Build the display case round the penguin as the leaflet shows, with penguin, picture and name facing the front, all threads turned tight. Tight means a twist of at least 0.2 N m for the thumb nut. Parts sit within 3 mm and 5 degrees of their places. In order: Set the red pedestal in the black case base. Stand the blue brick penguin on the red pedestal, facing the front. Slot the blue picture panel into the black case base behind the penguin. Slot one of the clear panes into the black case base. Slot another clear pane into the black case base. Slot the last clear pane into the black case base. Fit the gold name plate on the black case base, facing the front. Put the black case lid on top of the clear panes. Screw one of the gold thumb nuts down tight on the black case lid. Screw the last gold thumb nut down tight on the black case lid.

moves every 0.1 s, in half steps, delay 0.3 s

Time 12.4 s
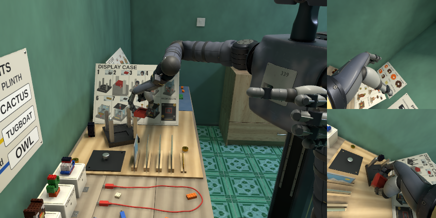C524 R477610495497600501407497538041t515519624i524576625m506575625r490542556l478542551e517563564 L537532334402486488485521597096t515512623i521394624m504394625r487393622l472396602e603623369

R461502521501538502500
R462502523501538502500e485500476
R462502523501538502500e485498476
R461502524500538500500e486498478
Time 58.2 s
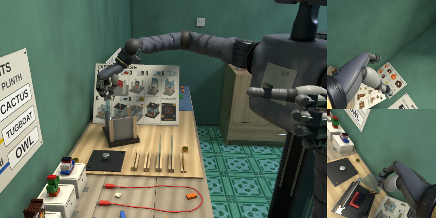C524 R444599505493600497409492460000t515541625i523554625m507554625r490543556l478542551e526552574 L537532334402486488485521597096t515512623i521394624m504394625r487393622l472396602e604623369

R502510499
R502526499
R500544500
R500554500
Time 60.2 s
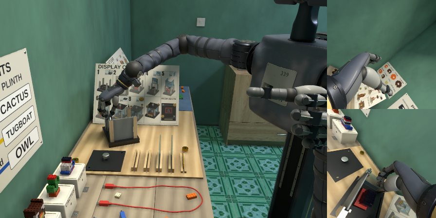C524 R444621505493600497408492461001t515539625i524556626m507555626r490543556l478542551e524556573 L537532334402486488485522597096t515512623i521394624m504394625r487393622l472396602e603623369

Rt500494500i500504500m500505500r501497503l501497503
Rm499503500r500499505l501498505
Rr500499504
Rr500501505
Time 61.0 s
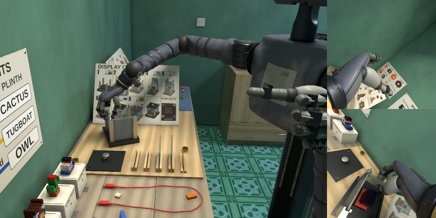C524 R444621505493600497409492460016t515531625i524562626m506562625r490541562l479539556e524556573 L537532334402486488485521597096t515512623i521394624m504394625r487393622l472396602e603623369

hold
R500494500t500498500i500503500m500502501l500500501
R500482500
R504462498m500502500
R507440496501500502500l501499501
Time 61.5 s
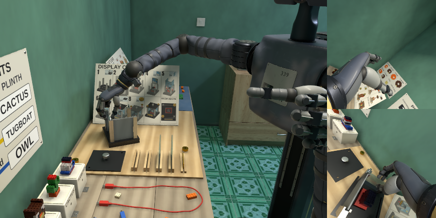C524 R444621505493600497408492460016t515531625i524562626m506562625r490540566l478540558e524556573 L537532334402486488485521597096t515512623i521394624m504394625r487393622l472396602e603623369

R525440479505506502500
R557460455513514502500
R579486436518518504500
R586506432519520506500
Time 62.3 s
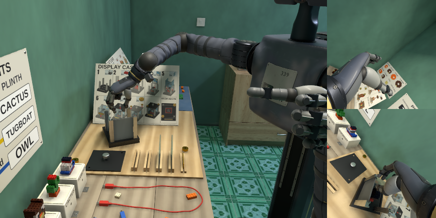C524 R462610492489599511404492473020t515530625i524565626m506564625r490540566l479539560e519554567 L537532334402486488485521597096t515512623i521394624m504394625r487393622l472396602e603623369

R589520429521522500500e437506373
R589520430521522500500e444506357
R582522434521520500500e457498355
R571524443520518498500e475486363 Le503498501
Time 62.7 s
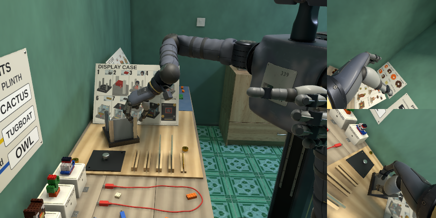C524 R480613478490596527401493487020t515530625i524565626m506564625r490540566l479539560e505554545 L537532334402486488485521597096t515512623i521394624m504394625r487393622l472396602e603623369

R553524459512512498500e489484397
R530524479506506499500e497488440
R511520492504502498500e500494470
Re499490487 Le501500502
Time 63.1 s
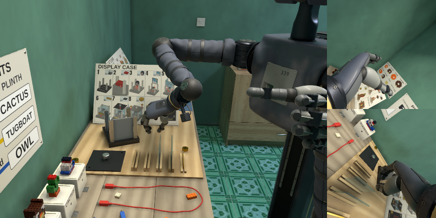C524 R496618466494591540400493500020t515530625i524565626m506564625r490540566l479539560e499553518 L537533334402486488485521597096t515512623i521394624m504394625r487393622l472396602e604623369

hold
hold
hold
hold
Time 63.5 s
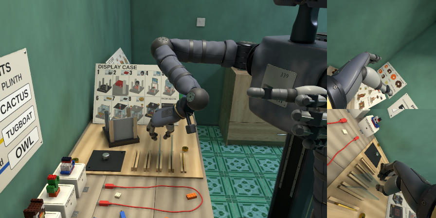C524 R499621464495590543400494502020t515530625i524565626m506564625r490540566l479539560e499551514 L537532334402486488485522597096t515512623i521394624m504394625r487393622l472396602e603623369

hold
R500512500e501486490
R500524500499502498500t500505500i500495500m500496500e502484483
R500528500t500506500i500494500m500495500e501482481
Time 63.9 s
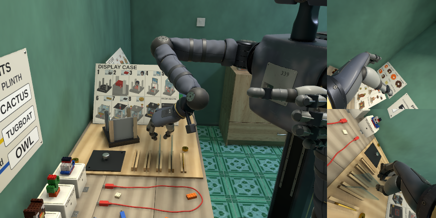C524 R499621464496590543400494502020t515530625i524565626m506564625r490540566l479539560e499551514 L537532334402486488485521597096t515512623i521394624m504394625r487393622l472396602e603623369

R500528500t500506500i500493500m500495500e501484481
R500518500t500506500i500493500m500495500e500490488
Rt500505500i500493500m500495500
Rt500505500i499493499m500495500
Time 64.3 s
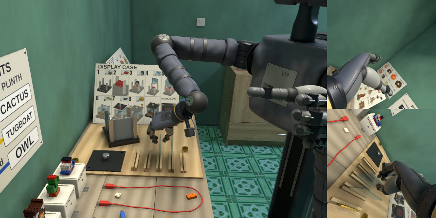C524 R499626464497590542400495502011t515534625i524560626m506561625r490540566l479539560e499547510 L537532334402486488485521597096t515512623i521394624m504394625r487393622l472396602e604623370

Ri499496499m500495500
Rt500503499m500497500
Rt501511496i499494498m500497498r500500499l500500499
Rt502519493i498490497m499494496r500500497l500500497
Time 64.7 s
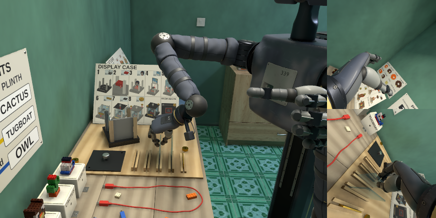C524 R499627464497591542400495502002t515538625i524554626m506555625r490540566l479539560e499547509 L537532334402486488485521597096t515512623i521394624m504394625r487393622l472396602e604623369

Rt503525490i497488495m499491495l501500497
R500498500t502523491i496487495m499491495r500500497
R500490500r500500497l501501497
R499478503
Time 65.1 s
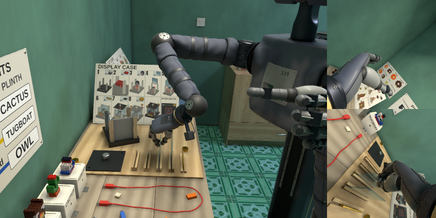C524 R499627464497591542400495502000t515539625i525553626m506554625r490540564l479539558e499547509 L537532334402486488485521597096t515512623i521394624m504394625r487393622l472396602e604623369

R494460510500498500500r500500497l500500498
R487442521500494500500m499491495r500500497l500500498
R475434541500490500500
R466432558500488500500e518450591
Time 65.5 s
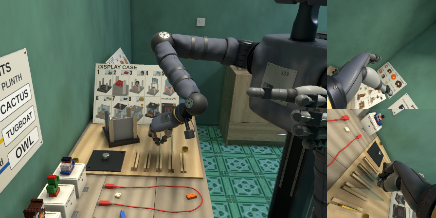C524 R499624464497591542400495502000t515540625i524553626m506554625r490540561l479540555e499544511 L537532334402486488485521597096t515512623i521394624m504394625r487393622l472396602e604623369

R460432565500486500500r500501498l500501498e526454602
R460432568500484500500e536462610
R460434568500484500500e543472611
R460438568500484500500r499501499l500501499e549484610
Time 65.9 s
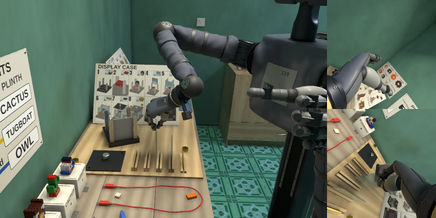C524 R493610474493591542400495495000t514540625i524553626m506554625r490540558l479540553e503534530 L537532334402486488485521597096t515512623i521394624m504394625r487393622l472396602e604623369

R455444572501484502500
R453454576501482502500
R449470581500482500500r500502499
R450486583500482500500
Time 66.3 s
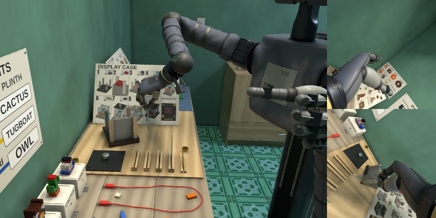C524 R484596488488591540402495483000t514540625i524553626m506554625r490541557l478541551e513531554 L537532334402486488485522597096t515512623i521394624m504394625r487393622l472396602e604623369

R455498575501482502500
R461506562501484502500
R475508541500490500500
R486506524500494500500
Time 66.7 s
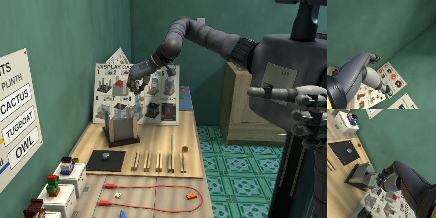C524 R473591505483591538405495470000t514540625i524553626m506554625r490543556l478542551e527540574 L537532334402486488485522597096t515512623i521394624m504394625r487393622l472396602e604623369

R494502510
R497500504
hold
hold
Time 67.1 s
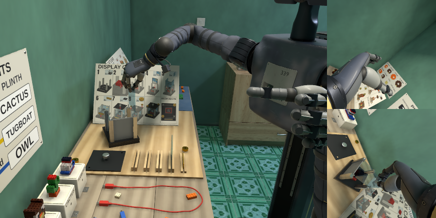C524 R468592514480591537407495463000t514540625i524553626m506554625r490543556l478542551e532545579 L537532334402486488485521597096t515512623i521394624m504394625r487393622l472396602e604623369

hold
R499504498496502500500
R497508499494504501500
R498512501496504500500
R500514500
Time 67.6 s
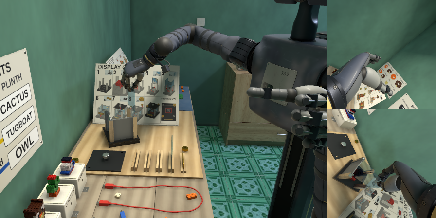C524 R467593513480591536407494464000t514540625i524553626m506554625r490543556l478542551e532545579 L537532334402486488485521597096t515512623i521394624m504394625r487393622l472396602e604623369

hold
hold
R500500500
hold
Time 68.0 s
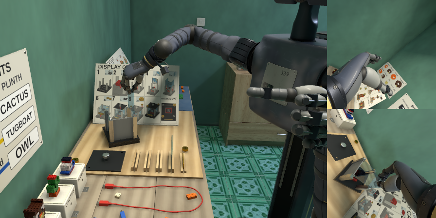C524 R467595514481592535406494465000t514540625i524553626m506554625r490543556l478542551e532546579 L537532334402486488485521597096t515512623i521394624m504394625r487393622l472396602e604623369

hold
R502502499
R502504499501500502500
R502506499
R502508499
R500510500
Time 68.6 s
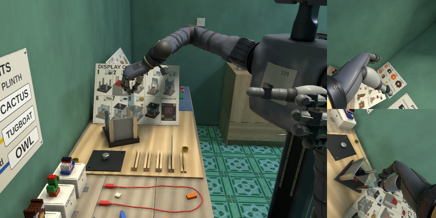C524 R467596513480592535406493465000t514540625i524553626m506554625r490543556l478542551e532546579 L537532334402486488485521597096t515512623i521394624m504394625r487393622l472396602e604623369

R500510500
R500512500
R502512499
R500510500
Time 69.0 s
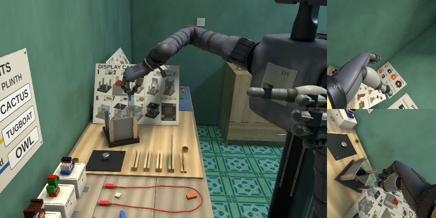C524 R467598513480591535407493465000t514540625i524553626m506554625r490543556l478542551e532546579 L537532334402486488485521597096t515512623i521394624m504394625r487393622l472396602e604623369

R500506500
hold
hold
hold
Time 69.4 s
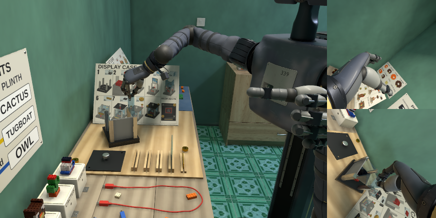C524 R467600513480591535407493465000t514540625i524553626m506554625r490543556l478542551e532547579 L537532334402486488485521597096t515512623i521394624m504394625r487393622l472396602e604623369

R500512500
R500526500
R500542500
R500552500e493516495
R500560500e490520494
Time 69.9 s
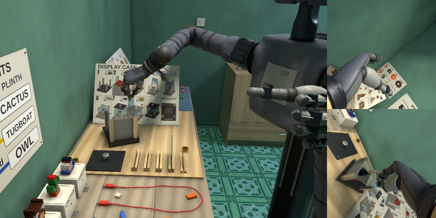C524 R467602513480591535406493465000t514540625i524553626m506554625r490543556l478542551e531547579 L537532334402486488485521597096t515512623i521394624m504394625r487393622l472396602e604623369

R500560500e489514492
R500550500498502501500e489508492
R502538499e492512493
R502526499e496512497
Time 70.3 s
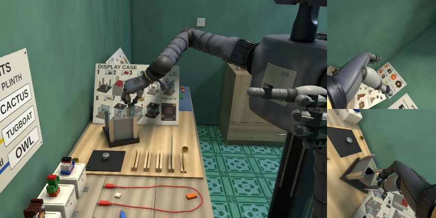C524 R467613513480591535406493465000t514540625i524553626m506554625r490543556l478542551e529550577 L537532334402486488485521597096t515512623i521394624m504394625r487393622l472396602e604623370

R500516500e497512499
hold
hold
R500500500
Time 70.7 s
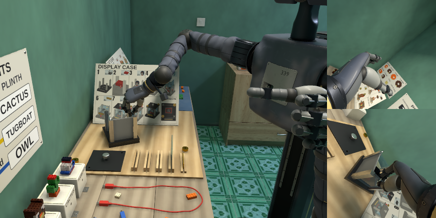C524 R467621513480592535406493466000t514540625i524553626m506554625r490543556l478542551e528553577 L537533334402486488485521597096t515512623i521394624m504394625r487393622l472396602e604623369

hold
Rt503517494i498490496m500493497
Rt501506498i499497499m500498499
Rt500499500i500501500m500501500
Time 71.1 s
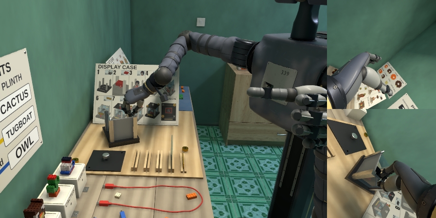C524 R467622513480592535406492466000t514540625i524553626m506554625r490543556l478542551e528553577 L537532334402486488485521597096t515512623i521394624m504394625r487393622l472396602e604623370

Rt500498500i500502500m500502500
Rt500497500i500503500m500503500
Rt500496500i500504500m500504500
Rt500494500i499508500m500506500r500498504l500499504
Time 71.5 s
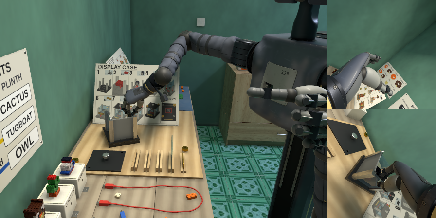C524 R467622513480592535406493466002t514538625i524554626m506555625r490543556l478542551e528553577 L537532334402486488485521597096t515512623i521394624m504394625r487393622l472396602e604623370

Ri500506499m500504500l500499503
Rt501498499r500498507l501498506
Rr500500504l500500503
Rr500500502l500500503
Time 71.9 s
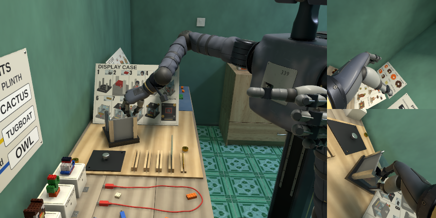C524 R467622513480592535406493466012t514533625i523560626m506561625r490542558l478541553e528553577 L537532334402486488485521597096t515512623i521394624m504394625r487393622l472396602e604623370

Rr500500502l500500502
hold
Rr500500502
Rr500500502l501500501
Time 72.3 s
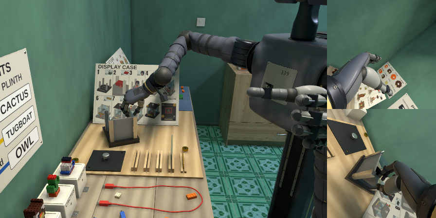C524 R467622513480592535406493466015t515532624i524562625m506562625r490541564l478540558e528553577 L537532334402486488485521597096t515512623i521394624m504394625r487393622l472396602e604623370

R502498499t500497500i500502500m500503500
R502490499
R502478499l500499501
R507460492
R516448480502504499500
R538460456502510499500
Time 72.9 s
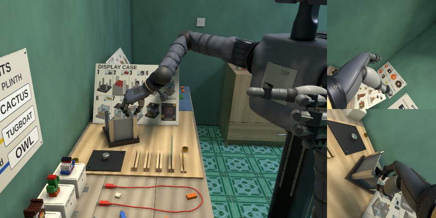C524 R467620513480592535406493466020t515529624i524564625m506564625r490541566l479539559e529552577 L537532334402486488485521597096t515512623i521394624m504394625r487393622l472396602e604623370

R555482433502514499500e444476444
R564500421502516499500
R564506421502516499500
R567510422502516499500
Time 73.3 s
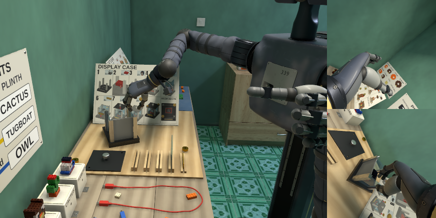C524 R475612505483592536404493472020t515529624i524564625m506565625r490541566l479539560e523549571 L538532334402486488485521597096t515512623i521394624m504394625r487393622l472396602e604623369

R567512422502518499500
R569512421504518498500e439500372
R568510419504516498500e451482360
R566508420502516499500e466466355
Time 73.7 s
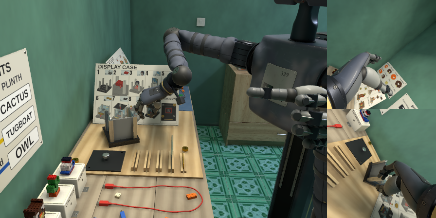C524 R489614488487591539402493484020t515529624i524564625m506565625r490541566l479539560e508548550 L537532334402486488485521597096t515512623i521394624m504394625r487393622l472396602e603623369

R564510426502516499500e484456351
R557514434501514497500e496460372
R546518447501512497500e506470394
R528520468e510482426
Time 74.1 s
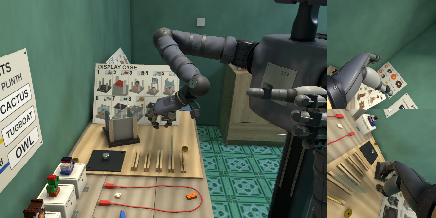C524 R504616471493591542400494496020t515529624i524564625m506565625r490541566l479539560e500542519 L537533334402486488485521597096t515512623i521394624m504394625r487393622l472396602e603623369

R511520487500504500500e505492463
R503512496
hold
hold
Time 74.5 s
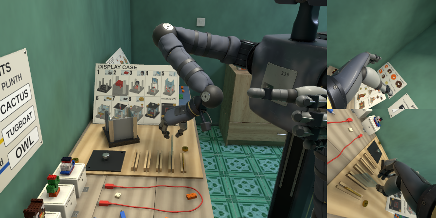C524 R510620464496590543400495502020t515529624i524564625m506565625r490541566l479539560e501538503 L537533334402486488485521597096t515512623i521394624m504394625r487393622l472396602e603623369

hold
R500512500
R498526501t500504500i500496500m500496500
R498532501499500498500i500495500m500495500
R498530501t500504500i500495500m500495500
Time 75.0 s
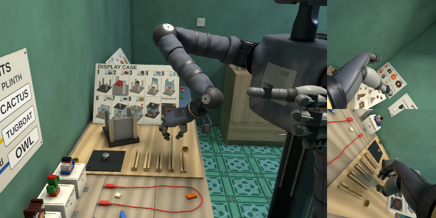C524 R510621463496590542400495502020t515529624i524564625m506565625r490541566l479539560e501539502 L537532334402486488485521597096t515512623i521394624m504394625r487393622l472396602e603623369

R500518500t500503500i500495500m500495500
Rt500503500i500495500m500495500
Rt500503500i500495500m500495500
Rt500503501i500494500m500495500
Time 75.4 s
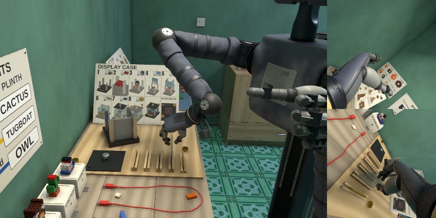C524 R510627464497591542400496502011t515533624i524559625m506560625r490541566l479539560e501543501 L537532334402486488485521597096t515512623i521394624m504394625r487393622l472396602e603623369

Rt500503501i500495500m500495500
Rt500504500
Rt501508497i499496498m500497498l500500499
Rt502516494i497493497m500494496r500500497l501500498
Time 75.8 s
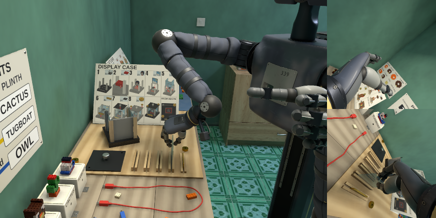C524 R510627463497591542400495502003t515536625i524553626m506554626r490541566l479539560e501543501 L537532334402486488485521597096t515512623i521394624m504394625r487393622l472396602e604623369

R499500503t503522490i497490495m499491494l501500497
R501488502t502521491r500500497
R499472503i497488496m499490495r500500497l501500497
R494450506500494500500t502521492i497489496r500500497e505458522
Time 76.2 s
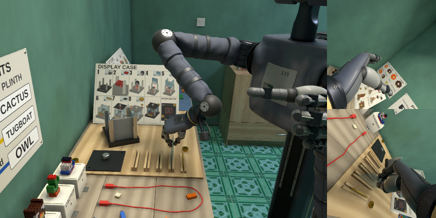C524 R510627463497591542400496502000t515538624i524552626m506552625r490541564l479539558e501543501 L537532334402486488485521597096t515512623i521394624m504394625r487393622l472396602e604623369

R484430516500484500500r500500497l501501498e508440548
R467422536500466500500i497489495r500500497l500500498e513432593
R450426555500450500500e522436641
R441432567500440500500r500501497l500500498e541452678
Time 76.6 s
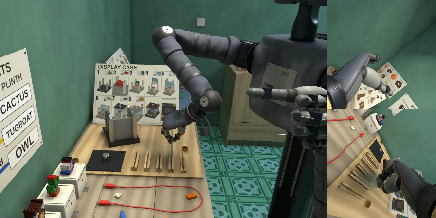C524 R509620465495591542400496499000t515538624i524551626m506552625r490540561l480539555e502535507 L537533334402486488485521597096t515512623i521394624m504394625r487393622l472396602e603623369

R438436570500436500500e565476697
R439438568500436500500
R441440567500436500500t503521491r499501499l500501499
R442450564500440500500
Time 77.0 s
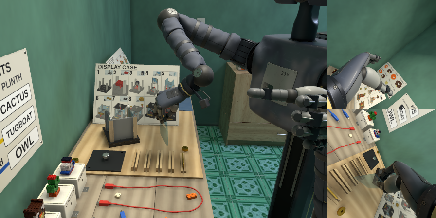C524 R498604476480591537408496462000t515538624i524551626m506552625r491541558l479539553e510524542 L537533334402486488485521597096t515512623i521394624m504394625r487393622l472396602e604623369

R444462560500444500500
R445472558501446502500
R447480557501446502500r500501499l500501500
R447486557500446500500
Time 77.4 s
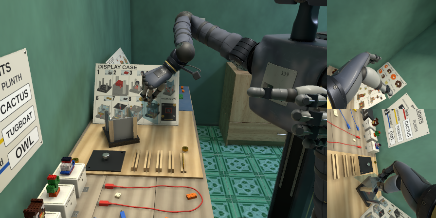C524 R485592489467591525434496425000t515538624i524551626m506552625r490542557l479540552e531538577 L538532334402485488485522597096t515512623i521394624m504394625r487393622l472396602e604623369

R447492557500446500500
R447496557501446502500
R445500558501446502500
R441500560500444500500e481492490 Le500500500
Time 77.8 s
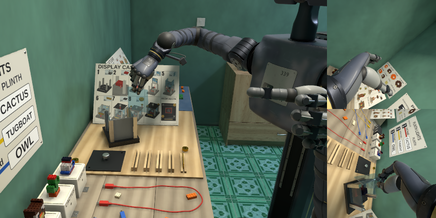C524 R473588501460591509467495406000t515538624i524551626m506552625r490543556l478541551e542551586 L537532334402486488485521597096t515512623i521394624m504394625r487393622l472396602e604623369

R441504560500444500500e465482478
R440510561500440500500
R446508550499448503500
R468514529499468503500
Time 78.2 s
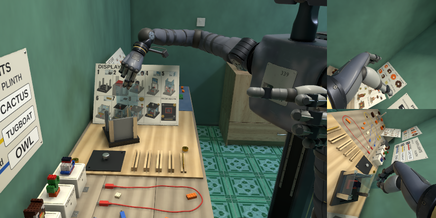C524 R461589513459591494505496400000t515538624i524551626m506552625r490543556l478541551e539550584 L537532334402486488485521597096t515512623i521394624m504394625r487393622l472396602e603623369

R486516512500486500500
R498510505
hold
R500502500501500502500
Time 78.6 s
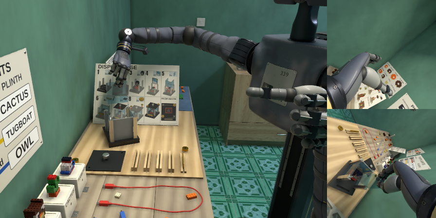C524 R452591521462590480536495407000t515538624i524551626m506552625r490543556l478541551e531547579 L537533334402486488485521597096t515512623i521394624m504394625r487393622l472396602e603623369

hold
R500500500
hold
hold
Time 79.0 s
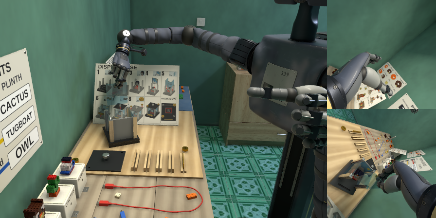C524 R452592522462590480537495407000t515538624i524551626m506552625r490543556l478541551e531547578 L537532334402486488485521597096t515512623i521394624m504394625r487393622l472396602e603623369

R501502497494500497500
R498506496490500494500
R498514496491500496500
R499516498
R500510500
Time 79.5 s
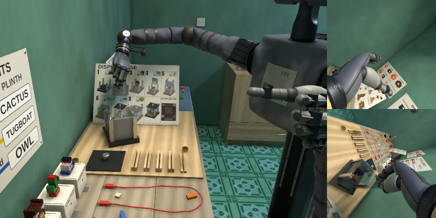C524 R452593521464590478536492407000t515538624i524551626m506552625r490543556l478541551e531547578 L537532334402486488485521597096t515512623i521394624m504394625r487393622l472396602e603623369

R500502500
hold
hold
hold
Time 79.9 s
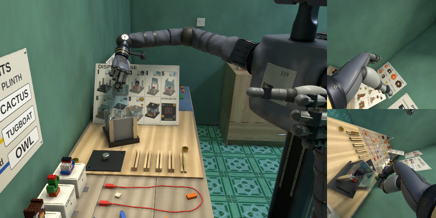C524 R451595521465590475536489407000t515538624i524551626m506552625r490543556l478541551e530548578 L537532334402486488485521597096t515512623i521394624m504394625r487393622l472396602e603623369

R502502499
R502504499
R500508500
R500510500
R500510500
R500510500
